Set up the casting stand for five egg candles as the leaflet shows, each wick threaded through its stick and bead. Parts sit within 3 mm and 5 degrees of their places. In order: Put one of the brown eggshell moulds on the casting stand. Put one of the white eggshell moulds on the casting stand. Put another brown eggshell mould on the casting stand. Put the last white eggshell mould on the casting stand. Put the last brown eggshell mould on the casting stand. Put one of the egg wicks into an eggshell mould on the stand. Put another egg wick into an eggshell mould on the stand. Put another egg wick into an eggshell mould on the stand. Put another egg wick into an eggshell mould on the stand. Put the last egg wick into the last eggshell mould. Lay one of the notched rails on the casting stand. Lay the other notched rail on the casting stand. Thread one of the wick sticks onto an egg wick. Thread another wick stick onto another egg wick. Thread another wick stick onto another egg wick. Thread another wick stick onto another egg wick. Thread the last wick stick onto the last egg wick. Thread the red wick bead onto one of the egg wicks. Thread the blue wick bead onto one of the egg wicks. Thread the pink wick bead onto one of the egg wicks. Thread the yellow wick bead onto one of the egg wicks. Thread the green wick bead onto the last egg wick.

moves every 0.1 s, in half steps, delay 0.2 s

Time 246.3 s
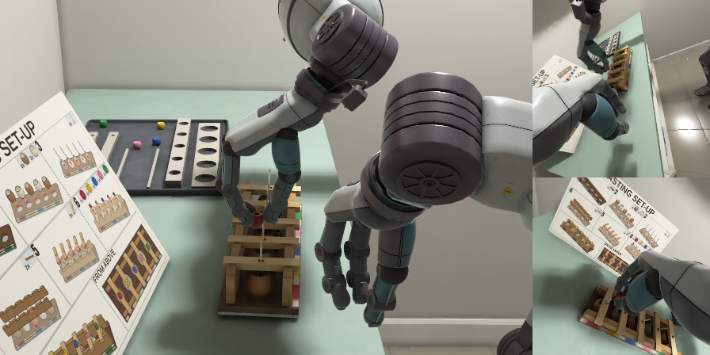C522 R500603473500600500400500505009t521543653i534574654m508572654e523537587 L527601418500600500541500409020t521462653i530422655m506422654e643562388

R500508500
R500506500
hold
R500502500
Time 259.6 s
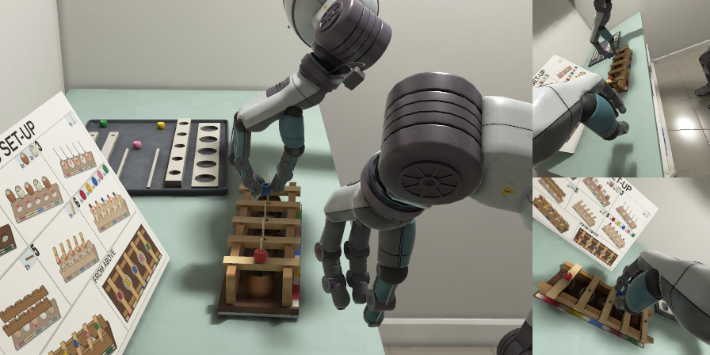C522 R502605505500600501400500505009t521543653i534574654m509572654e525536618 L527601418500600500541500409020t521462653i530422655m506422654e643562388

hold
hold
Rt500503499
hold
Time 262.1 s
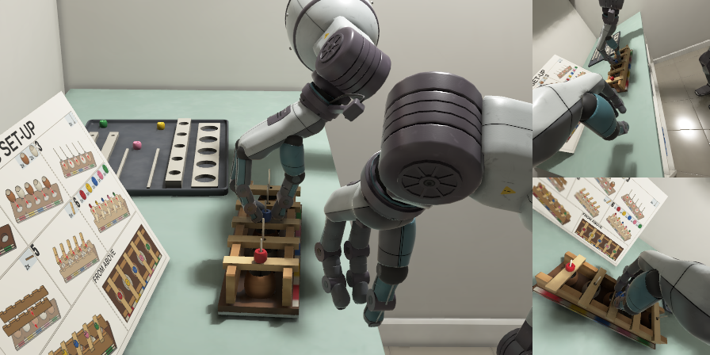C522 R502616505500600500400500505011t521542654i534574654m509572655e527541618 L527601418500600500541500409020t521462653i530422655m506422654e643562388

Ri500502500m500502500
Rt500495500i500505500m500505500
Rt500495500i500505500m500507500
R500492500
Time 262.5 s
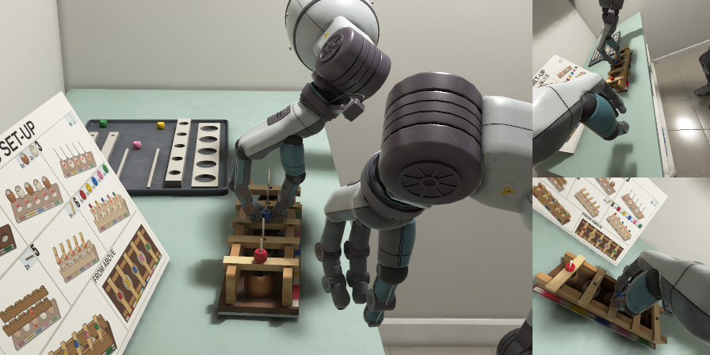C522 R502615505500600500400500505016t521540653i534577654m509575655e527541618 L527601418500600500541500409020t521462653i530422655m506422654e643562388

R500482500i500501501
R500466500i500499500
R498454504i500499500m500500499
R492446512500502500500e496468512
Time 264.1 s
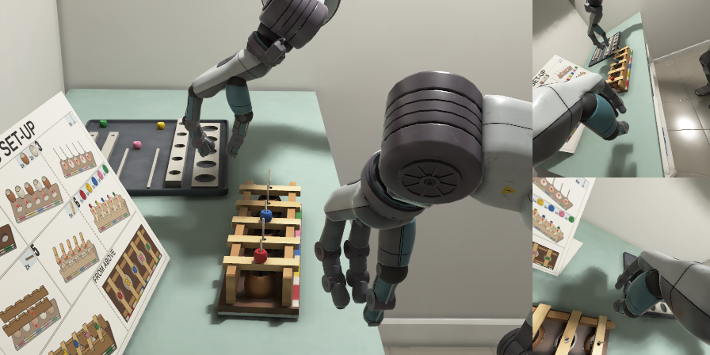C522 R479605546500600500405500530024t521536653i534580655m509580654e535531649 L527601418500600500541500409020t521462653i530422655m506422654e644562388

R447524594500518500500e525500541
R445518592500518502500e523498537
R447518594500516502500e521498535
R449524597500516502500e519500531
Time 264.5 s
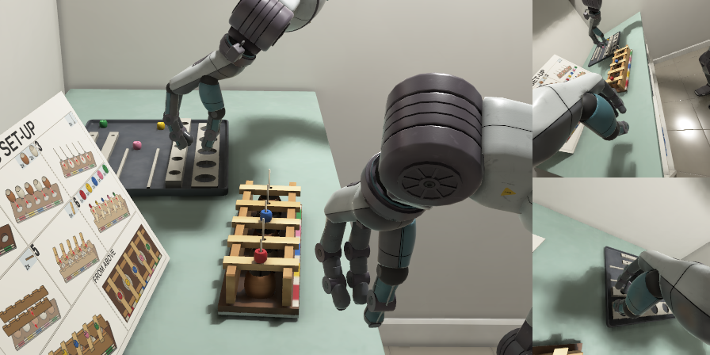C522 R466609566500600500409500542024t521536653i534580655m509580654e541530658 L527601418500600500541500409020t521462653i530422655m506422654e643562388

R445518594500518502500e517498525
R443516594500518502500e515498520
R445522592500516500500e514502516
R447524594500516500500e510504512
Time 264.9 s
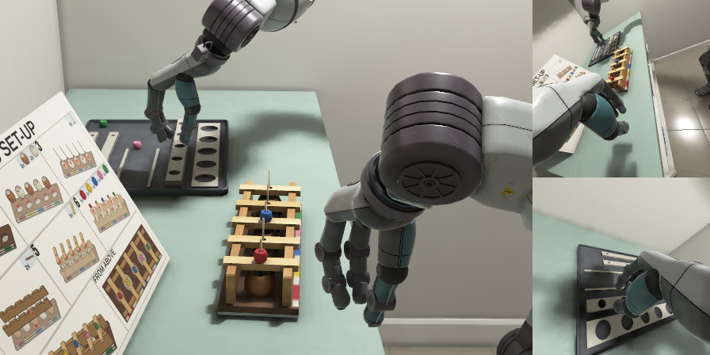C522 R454613587500600500416500554024t521536653i534580655m509580654e545530664 L527600418500600500541500409020t521462653i530422655m506422654e643562388

R447518594500518502500e508502510
R451518589502516502500e506504506
R456518579502514502500e502506500
R462514563500512502500e500504498
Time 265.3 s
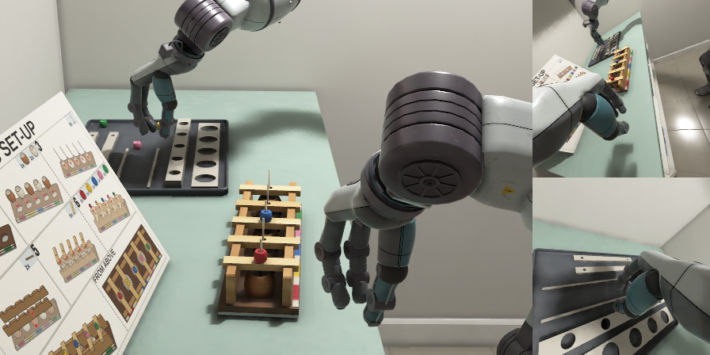C522 R443618608500600500423500564024t521536653i534580655m509580654e546531666 L527601418500600500541500409020t521462653i530422655m506422654e643562388

R471510549500508502500
R481508531502506502500
R489504520
R496502508
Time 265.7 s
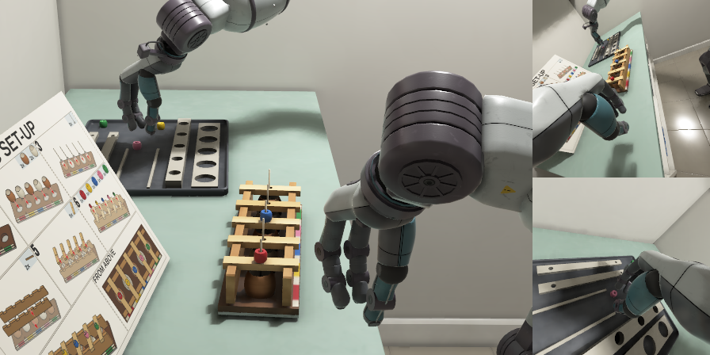C522 R435621621500600500428500570024t521536653i534580655m509580654e546532666 L527601418500600500541500409020t521462653i530422655m506422654e643562388

hold
hold
hold
hold
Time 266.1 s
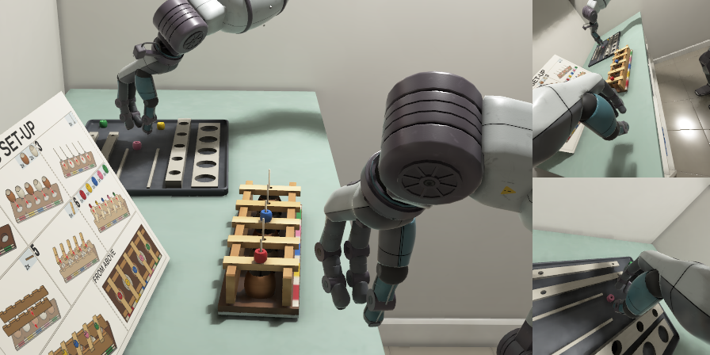C522 R434621622499600500429499570024t521536653i534580655m509580654e546532665 L527601418500600500541500409020t521462653i530422655m506422654e643562388

R496506498
R492514496
R490526494498500498500
R490532496
R494532496
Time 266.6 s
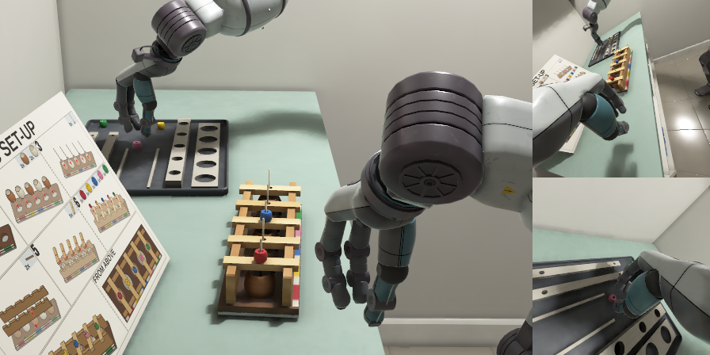C522 R433624622500600500429500570024t521536653i534580655m509580654e545534663 L527601418500600500541500409020t521462653i530422655m506422654e643562388

R498528498
R500520500
R500512502t500502500i500498500m500499500
R500504500t500506500i500495500m500496500
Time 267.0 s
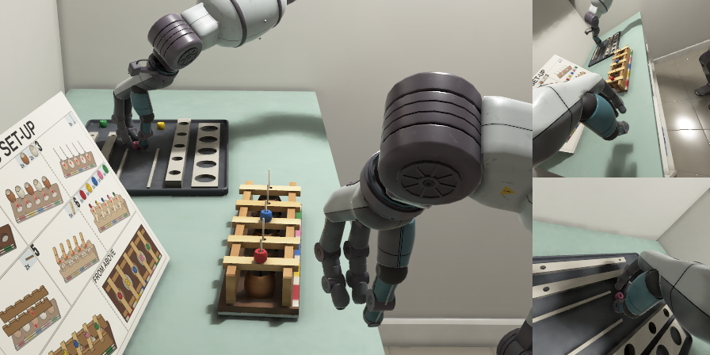C522 R432630621500600500429501570024t521536653i534580655m509580654e544537661 L527601418500600500541500409020t521462653i530422655m506422654e643562388

R500502500i500495500
R500502500t500505500i500495500m500496500
Rt500505500i500495500m500496500
Rt500505500i500495500m500496500
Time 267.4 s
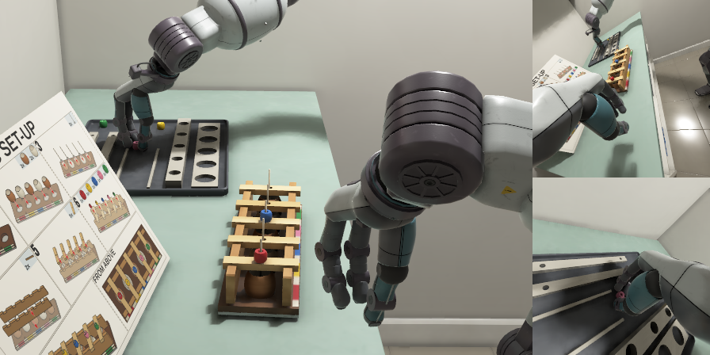C522 R432631621500600499429500570013t521541654i534574655m509576654e544537661 L527601418500600500541500409020t521462653i530422655m506422654e643562388

Rt500504499i500494499m500495500
Ri499499500m500499500
Rt501507498i499499499m500499499
hold
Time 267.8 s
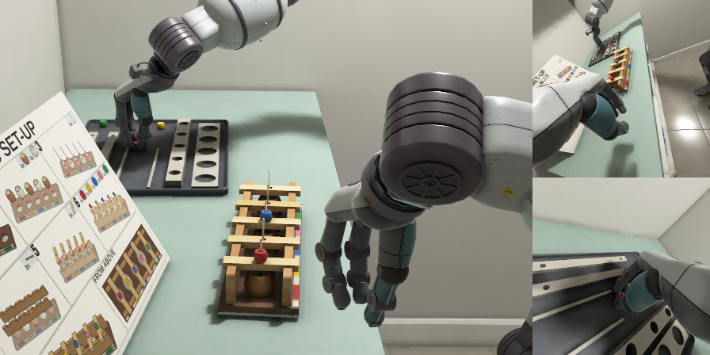C522 R432631621500600499429500570009t521542654i534570655m509573655e544537661 L527601418500600500541500409020t521462653i530422655m506422654e643562388

hold
R500494502m500498499
R500486500e500486504
R504474492500498502500
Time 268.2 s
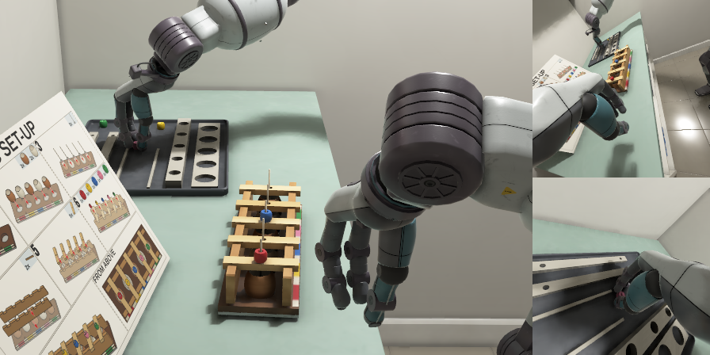C522 R432630621500600499429500570009t521544654i534572655m509575655e544537661 L527601418500600500541500409020t521462653i530422655m506422654e643562388

R513466480500496500500
R525466469500494500500
R531462455500492500500
R542466439500488498500
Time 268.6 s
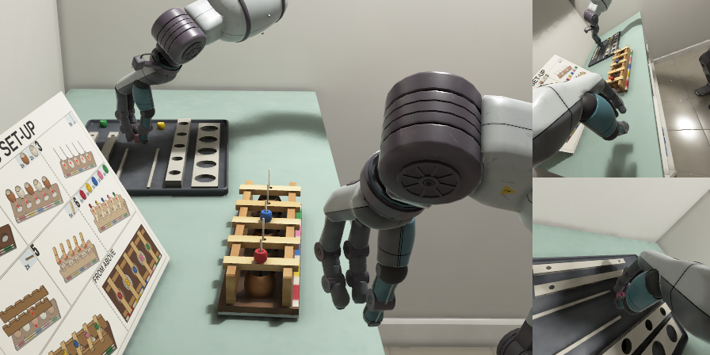C522 R435624617499600499427500568009t521544653i534572655m509575654e545534664 L527601418500600500541500409020t521462653i530422655m506422654e643562388

R550470427500484498500e502484508
R557478418500482498500e500486504
R561482414500482498500e498494500
R563484410500482498500e494500496
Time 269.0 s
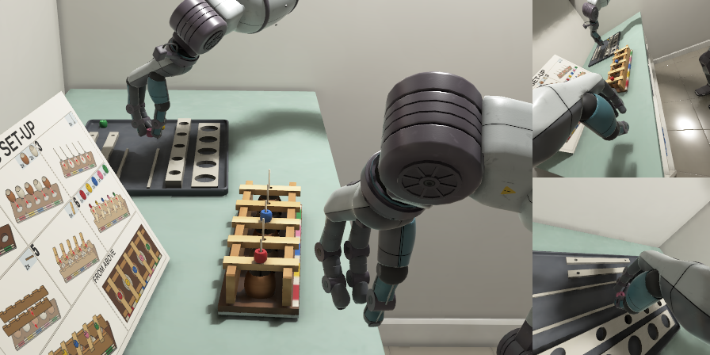C522 R446617602499600500420499560009t521544653i534572655m509575654e546531666 L527601418500600500541500409020t521462653i530422655m506422654e643562388

R561484412500482498500e492500492
R561484410500482498500t500505499m500497499e490498486
R561484410500482498500e489498482
R563486412500482498500e487502480
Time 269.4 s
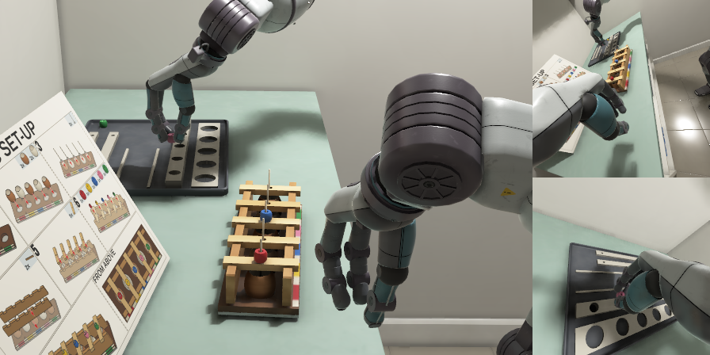C522 R459613583499600500413499549009t521544654i534572655m509575654e545530664 L527601418500600500541500409020t521462653i530422655m506422654e643562388

R563486412500482498500e483504477
R561482412500482498500e481502471
R561484412500482498500e481504467
R561482412500482500500e479502463
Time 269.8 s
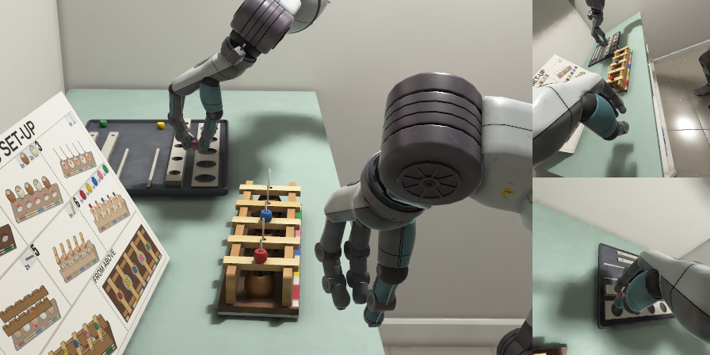C522 R473610564500600500407500536009t521544654i534572655m509575654e541531659 L527601418500600500541500409020t521462653i530422655m506422654e643562388

R563486412500482498500e477504459
R561484412500482498500e475506455
R559482412500480498500e475504451
R559486416500482498500e476506449
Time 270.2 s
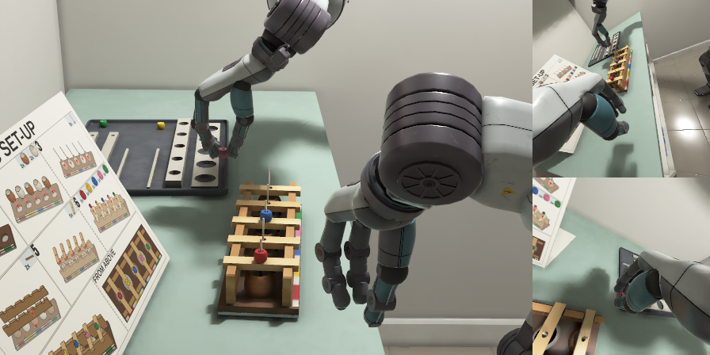C522 R486606544500600500403500523009t521544654i534572655m509575654e536532650 L527601418500600500541500409020t521462653i530422655m506422654e643562388

R554486420500484500500e476504449
R548490431500486500500e479504453
R540494445500488500500e485504462
R529498459500492498500
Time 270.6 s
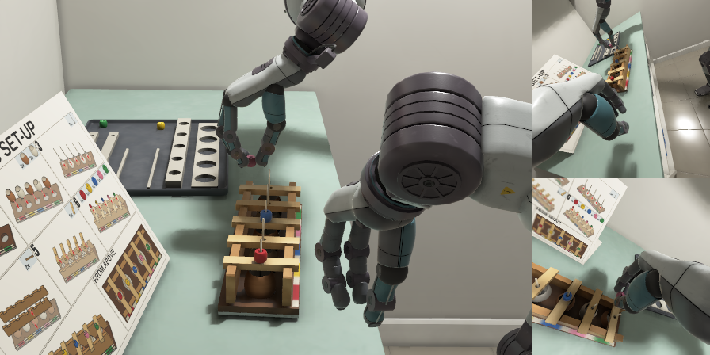C522 R498603527500600501401499511009t521544654i534572655m509575654e531533639 L527601418500600500541500409020t521462653i530422655m506422654e643562388

R519502475500494498500
R508506486t499505498
R502508496
R500508500498500500500
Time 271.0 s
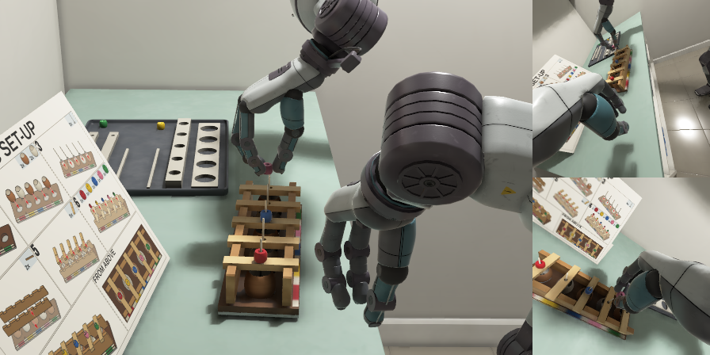C522 R503604521500600501400500506009t521544653i534572655m509575654e530534634 L527601418500600500541500409020t521462653i530422655m506422654e643562388

R500506500
R500504500
hold
hold
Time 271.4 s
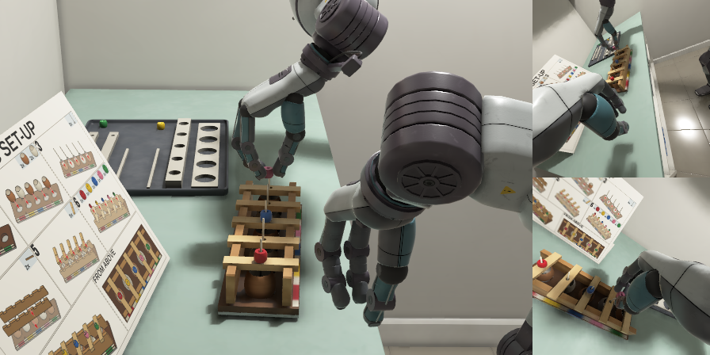C522 R503605521500600500400500506009t521544653i534572655m509575655e530535634 L527601418500600500541500409020t521462653i530422655m506422654e643562388

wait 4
R502504498502500500500
R502508496502500502500
R502514496502500502500
R502520498502500502500
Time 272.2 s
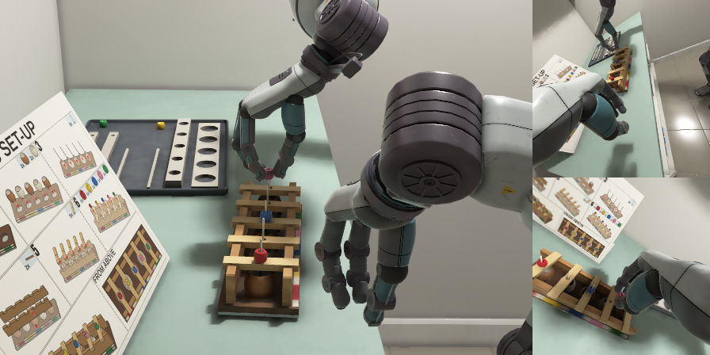C522 R503606520500600501400499506009t521544653i534572655m509575655e530536633 L527601418500600500541500409020t521462653i530422655m506422654e643562388

R500522498
R500522500
R500522500e500504498
R500522500
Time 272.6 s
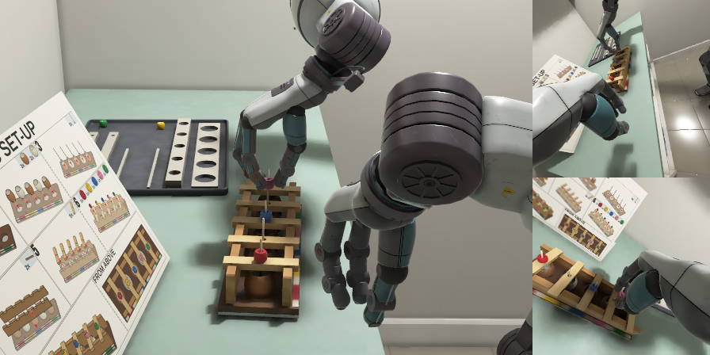C522 R503611520499600502400499506009t521544653i534572655m509575655e530538632 L527601418500600500541500409020t521462653i530422655m506422654e643562388

R500520500
R502520500
R500514500
R500508500
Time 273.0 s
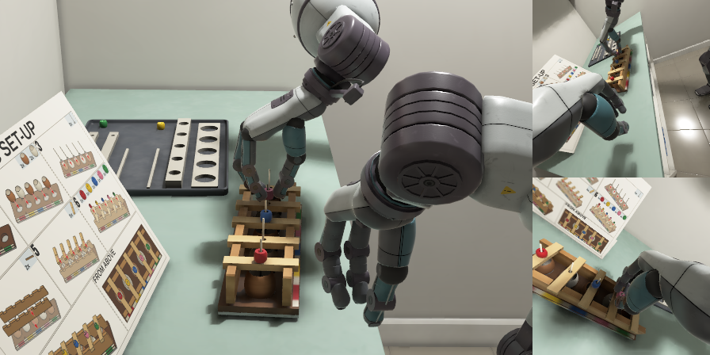C522 R503615520499600502400499506009t521544653i534572655m509575655e530540632 L527601418500600500541500409020t521462653i530422655m506422654e643562388

hold
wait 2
Rt500504499
Rt500502500i500499500m500498499
Rt500499500i500501500m500501500
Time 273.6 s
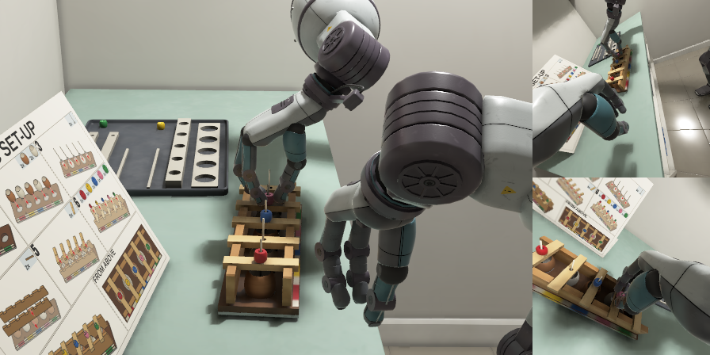C522 R503616520499600502400499506009t521544653i534572655m509575655e530540632 L527601418500600500541500409020t521462653i530422655m506422654e643562388

R500500500500498500500
Ri500501500m500501500
Rt500499500i500501500m500501500
Rt500498500i500502500m500502500
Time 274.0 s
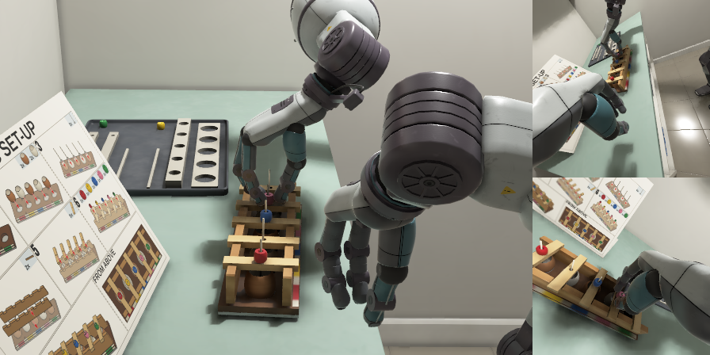C522 R503616520499600502400499505011t521542653i534573655m509576655e530540632 L527601418500600500541500409020t521462653i530422655m506422654e643562388

Rt500493500i500506500m500506500
Rt501492500i500506500
R500492500t501494500m500503500
R500482500500502500500t501498500i500502500m500499500
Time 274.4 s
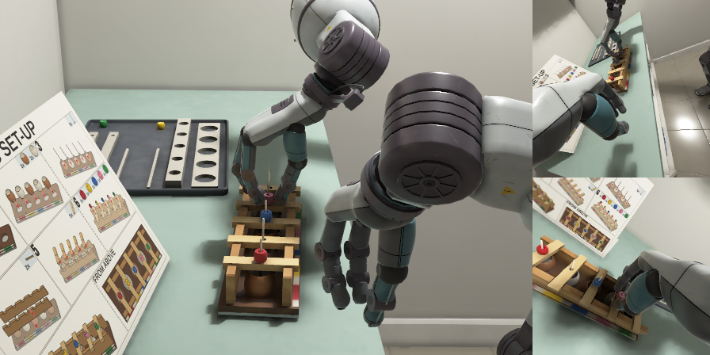C522 R503616520499600502400499505022t521537653i534578655m509581655e530540632 L527601418500600500541500409020t521462653i530422655m506422654e643562388

R500468502
R498456502t500501500e494474506
R494446510500498500500e496464514
R489446522500496500500
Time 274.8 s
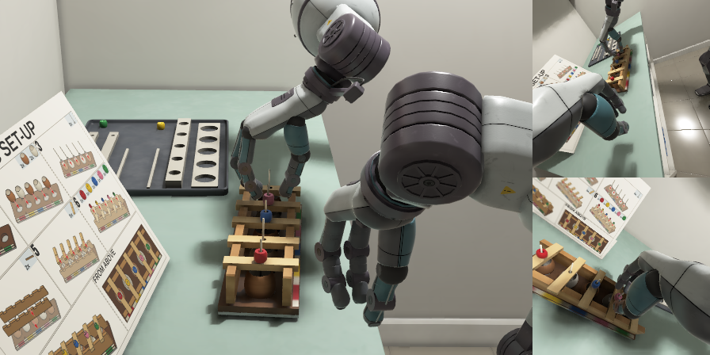C522 R503611520499600502400499506025t521535653i534580655m509581655e530537633 L527601418500600500541500409020t521462653i530422655m506422654e643562388

R483454539500492500500
R476466555502488498500
R468484571500486498500e530472579
R461500583500484500500e541474589
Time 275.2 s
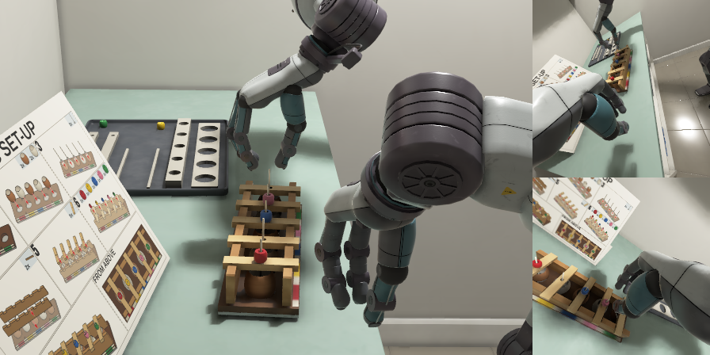C522 R500600526498600502400498501024t522536653i534580655m509580655e532530642 L527601418500600500541500409020t521462653i530422655m506422654e643562388

R457512591500482500500e549480594
R455514595498482498500e555482594
R457520597498482498500e557486588
R457518597498480500500e558484580
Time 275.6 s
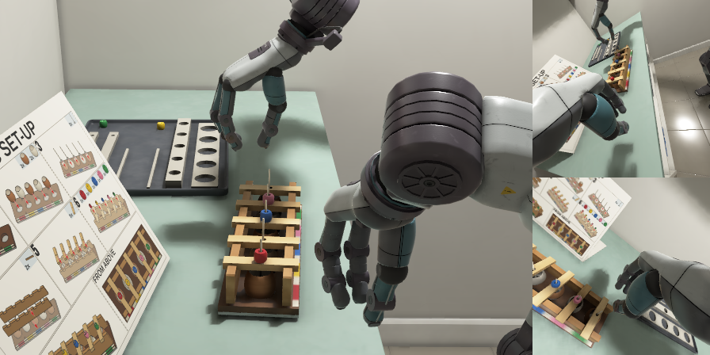C522 R492600544498600502401499488024t521536653i534580655m509580655e542526662 L527601418500600500541500409020t521462653i530422655m506422654e644562388

R455516597498480500500e558484572
R455518597500482500500e556486564
R455518595500482500500e552484556
R457520595498480500500e549484549
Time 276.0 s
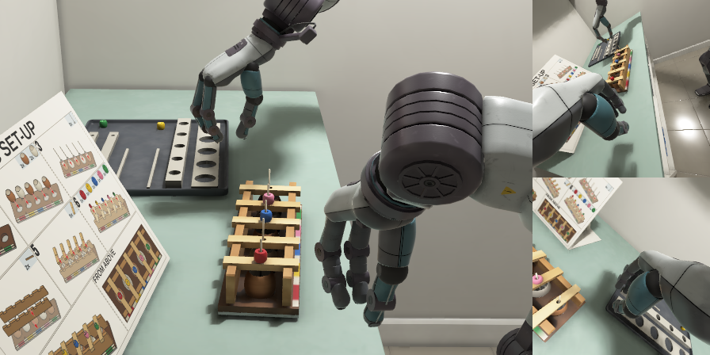C522 R482604565499600502403499474024t521536653i534580655m509580655e554522677 L527601418500600500541500409020t521462653i530422655m506422654e644562388

R455518597498480500500
R455518597498482498500
R457518597500482498500
R457518595500482500500
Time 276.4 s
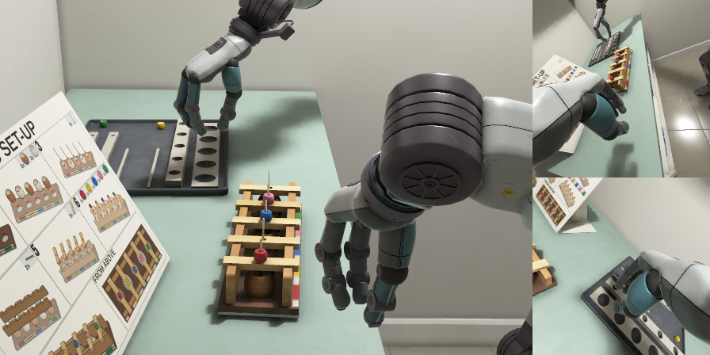C522 R473608586499600501408499460024t521536653i534580655m509580655e563519686 L527601418500600500541500409020t521462653i530422655m506422654e643562388

R455518595498482500500
R455518597498480500500e512490510
R457518595500480500500
R457516595500482500500
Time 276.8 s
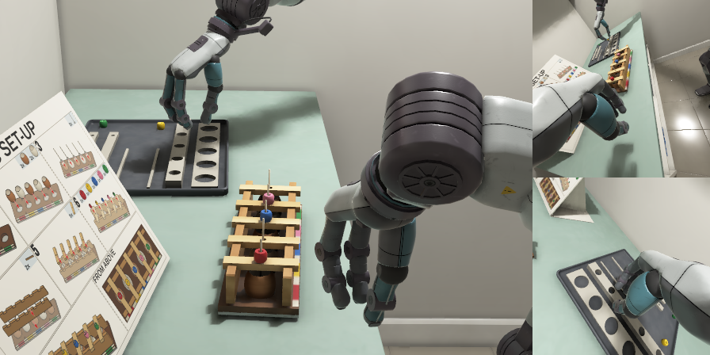C522 R463612607500600500415500447024t521536653i534580655m509580655e568518690 L527601418500600500541500409020t521462653i530422655m506422654e643562388

R457518595500482498500
R455518595500480500500
R455518593500480500500
R457518593500480500500
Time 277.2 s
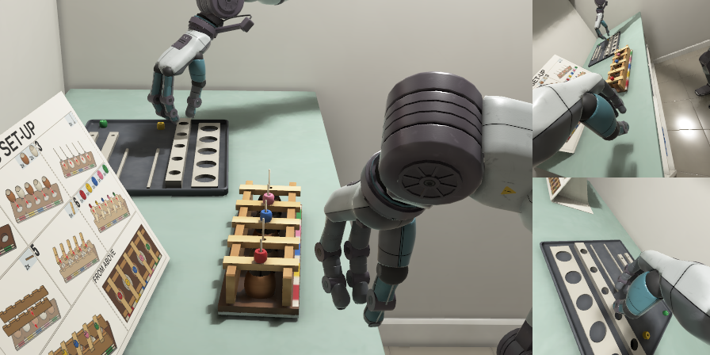C522 R453615628500600500423500436024t521536653i534580655m509580655e567521689 L527601418500600500541500409020t521462653i530422655m506422654e643562388

R459516587500482500500e475524475
R464516579500484500500e469522469
R470512565502486500500
R476510549502490500500
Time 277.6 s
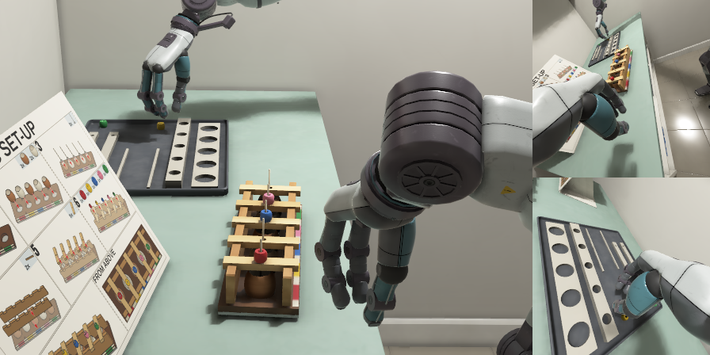C522 R443620650500600499434499425024t521536653i534580655m509580655e562527684 L527601418500600500541500409020t521462653i530422655m506422654e643562388

R485508534502494500500
R491504520502496500500
R496500508
hold
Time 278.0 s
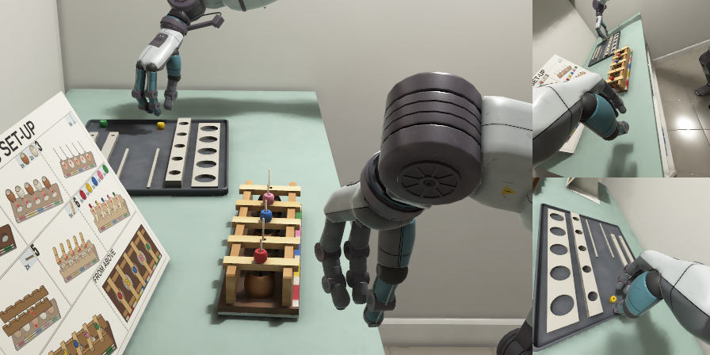C522 R439621658500600499439499421024t521536653i534580655m509580655e558530679 L527601418500600500541500409020t521462653i530422655m506422654e643562388

hold
hold
hold
R502506496
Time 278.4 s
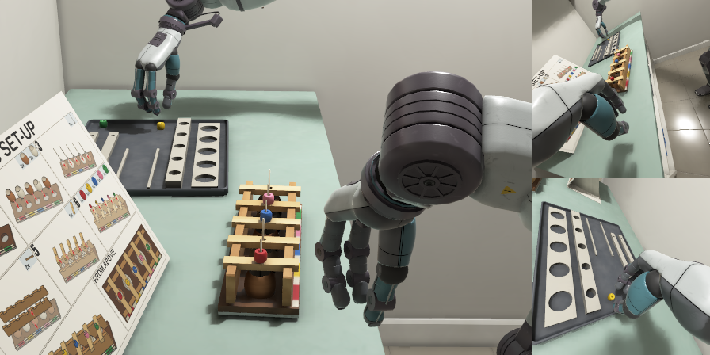C522 R439621658500600500439500421024t521536653i534580655m509580655e558530679 L527601418500600500541500409020t521462653i530422655m506422654e643562388

R504514492
R504524490
R502530490
R502532494
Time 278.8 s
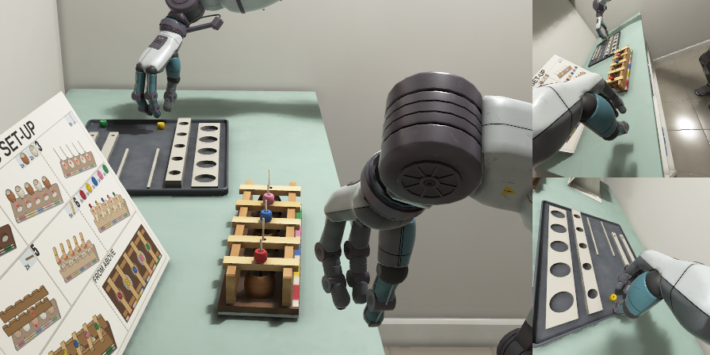C522 R440624657500600500439500421024t521536653i534580655m509580655e558531679 L527601418500600500541500409020t521462653i530422655m506422654e643562388

R500530498
R500522498
R500512498t500502500i500498500m500498500
Rt500505500i500495500m500495500
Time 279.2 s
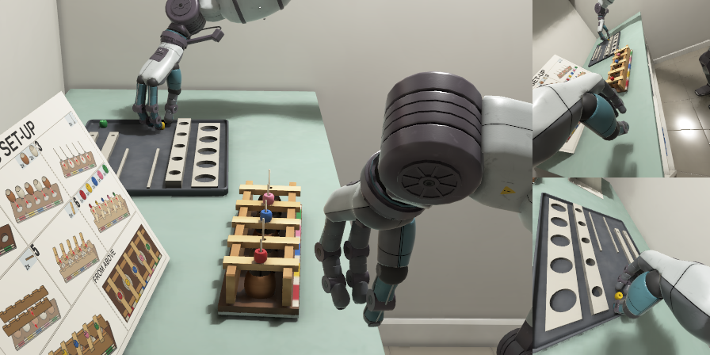C522 R440630656500600500439500421024t521536653i534580655m509580655e557535677 L527601418500600500541500409020t521462653i530422655m506422654e643562388

R500502502i500495500m500495500
Rt500505500i500495500m500494500
R500502500t500504500i500495500m500494500
Rt500505500i500494500m500494500
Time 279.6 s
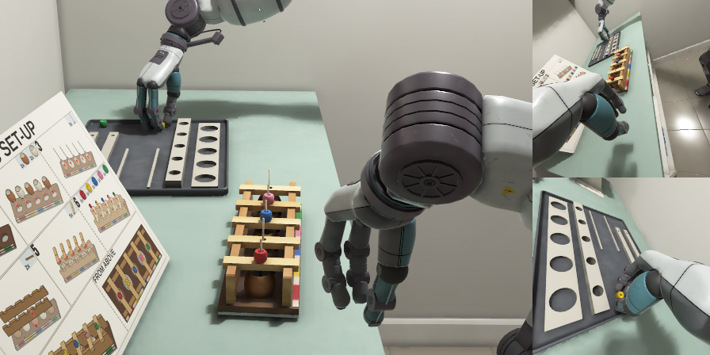C522 R440631656500600500439500421014t522540653i534575655m509575655e557535677 L527601418500600500541500409020t521462653i530422655m506422654e643562388

Rt499500500i500494500m500499500
Rt500503499i499499499m500498499
Rt500506498i499499499m500497498
hold
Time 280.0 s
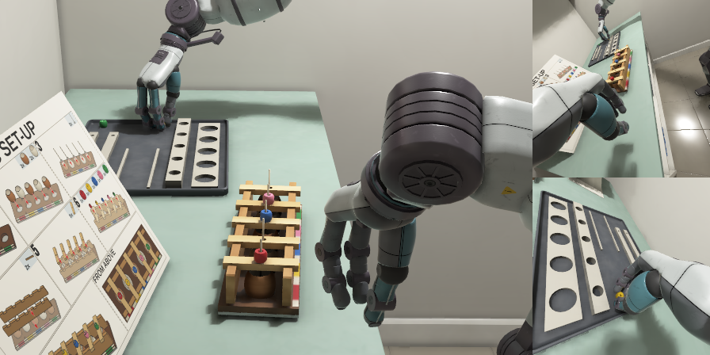C522 R440630656500600500439500421010t521541654i534570655m509572655e557535677 L527601418500600500541500409020t521462653i530422655m506422654e643562388

hold
R500494500
R500484498
R502474488500502502500e508476516
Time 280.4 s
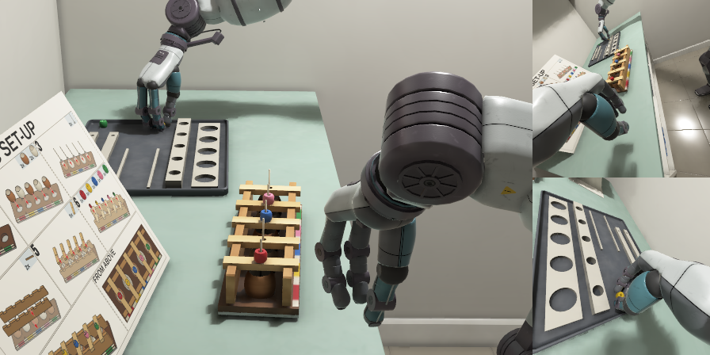C522 R440630656500600500439500421009t522542653i534572655m509571655e557535677 L527601418500600500541500409020t521462653i530422655m506422654e643562388

R507468476500504500500
R511464460500506500500
R514464444500510500500
R518468423498512500500
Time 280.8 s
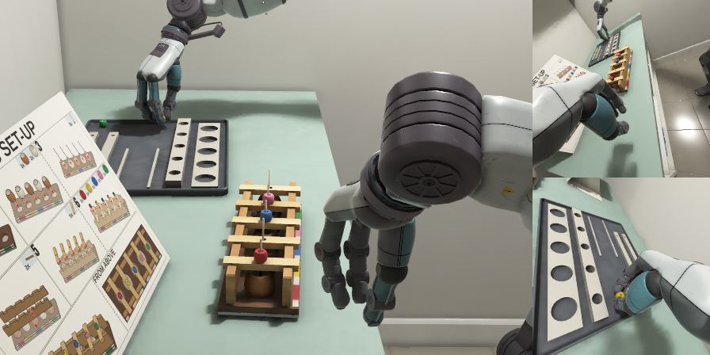C522 R441624651500600500437500422009t522542653i534572655m509571655e559529681 L527601418500600500541500409020t521462653i530422655m506422654e643562388

R521474409498514500500
R523482397500516500500e506468510
R525486393500516500500e498468502
R525486391498516500500e492474496
